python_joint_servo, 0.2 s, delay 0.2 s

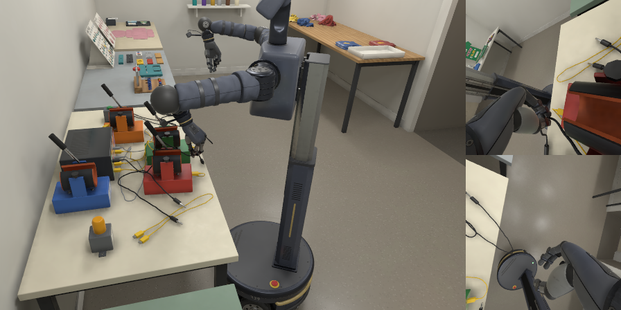R joints 87 70 -77 95 -81 113 -64, 441 -372 1132, -24 63 -74, -14 -78 -62, 28, tips 15 25 124, 24 68 126, 6 68 125, -10 40 66, -22 39 60. L joints 89 42 -118 116 -77 75 47, 338 174 933, 12 -18 -98, 94 -30 18, 0, tips 15 -39 126, 23 -52 126, 7 -52 126, -10 -43 56, -22 -42 51. Torso joints 794. Base. Camera -131 1376 1711, 20 -83 -52, -96 -26 4
right.servo_j([1.517, 1.217, -1.350, 1.665, -1.410, 1.973, -1.118])
right.gripper.move(0.028)
right.move_thumb(0.015, 0.025, 0.124)
right.move_index(0.024, 0.068, 0.126)
right.move_middle(0.006, 0.068, 0.125)
right.move_ring(-0.010, 0.040, 0.066)
right.move_little(-0.022, 0.039, 0.060)
left.servo_j([1.547, 0.732, -2.053, 2.021, -1.342, 1.317, 0.817])
left.gripper.move(0.000)
left.move_thumb(0.015, -0.039, 0.126)
left.move_index(0.023, -0.052, 0.126)
left.move_middle(0.007, -0.052, 0.126)
left.move_ring(-0.010, -0.043, 0.056)
left.move_little(-0.022, -0.042, 0.051)
torso.move(0.794)
base.move(0.000, 0.000, 0.000)

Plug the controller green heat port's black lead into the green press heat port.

right.servo_j([1.517, 1.217, -1.350, 1.666, -1.410, 1.973, -1.117])
right.move_thumb(0.015, 0.025, 0.125)
right.move_ring(-0.010, 0.040, 0.067)
right.move_little(-0.021, 0.039, 0.060)
left.servo_j([1.559, 0.801, -2.048, 2.075, -1.385, 1.256, 0.921])
left.move_thumb(0.017, -0.061, 0.117)
left.move_index(0.021, -0.040, 0.122)
left.move_middle(0.006, -0.041, 0.121)
left.move_ring(-0.010, -0.043, 0.055)
left.move_little(-0.021, -0.041, 0.051)
